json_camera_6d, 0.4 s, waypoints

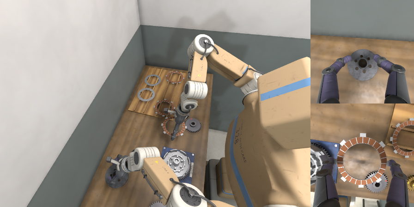R 103 121 920, -19 57 80, 15 -79 60, 126, tips 0 -77 145, 0 76 146. L -204 316 794, -60 42 68, 14 -79 60, 54, tips 0 36 146, 0 -35 147. Base. Camera 896, -5 -61 -79
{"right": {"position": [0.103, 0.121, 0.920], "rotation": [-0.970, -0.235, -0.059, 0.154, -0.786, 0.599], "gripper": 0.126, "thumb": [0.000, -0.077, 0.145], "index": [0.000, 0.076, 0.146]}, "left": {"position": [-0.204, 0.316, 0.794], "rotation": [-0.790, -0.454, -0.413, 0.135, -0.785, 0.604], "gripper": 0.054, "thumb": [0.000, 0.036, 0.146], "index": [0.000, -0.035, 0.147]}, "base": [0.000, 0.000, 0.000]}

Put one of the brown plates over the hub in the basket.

{"right": {"position": [0.102, 0.210, 0.838], "rotation": [-0.935, 0.115, -0.337, -0.307, -0.737, 0.602], "gripper": 0.122, "thumb": [0.000, -0.071, 0.147], "index": [0.000, 0.065, 0.149]}, "left": {"position": [-0.204, 0.317, 0.794], "rotation": [-0.790, -0.454, -0.413, 0.136, -0.785, 0.604], "gripper": 0.054, "thumb": [0.000, 0.035, 0.146], "index": [0.000, -0.036, 0.147]}, "base": [0.000, 0.000, 0.000]}
